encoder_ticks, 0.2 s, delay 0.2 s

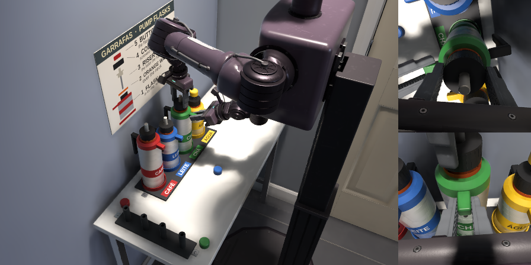R joints -1 34 -71 108 61 -32 20, 420 -99 206, 87 3 -48, 3 -100 0, 17. L joints 94 -13 -122 64 -61 17 -117, 483 -95 260, 0 0 -100, 96 -30 0, 54. Torso joints 938. Base. Camera -117 863 1111, 35 -65 -67, -88 -47 0
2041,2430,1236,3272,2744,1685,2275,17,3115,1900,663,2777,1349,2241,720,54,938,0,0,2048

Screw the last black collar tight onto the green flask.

2042,2431,1237,3275,2744,1682,2273,0,3153,1874,595,2792,1415,2294,234,44,937,0,0,2048
